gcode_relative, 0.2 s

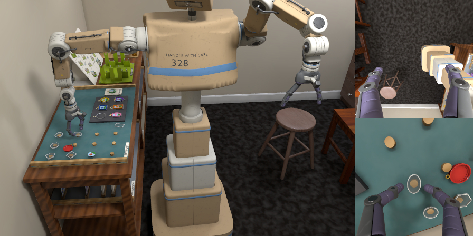R -25 -605 45, 0 1 -100, 83 -55 0, 41, tips 0 -29 146, 0 29 147. L 359 387 385, 0 0 -100, 0 -100 0, 126, tips 0 75 146, 0 -74 147. Base. Camera 1364 -205 1070, -81 8 -58, 11 99 -1

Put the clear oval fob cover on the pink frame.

T1 G91 G1 X0.5 Y0.3 Z-10.1 A-0.6 B0.0 C-0.5 S41.5
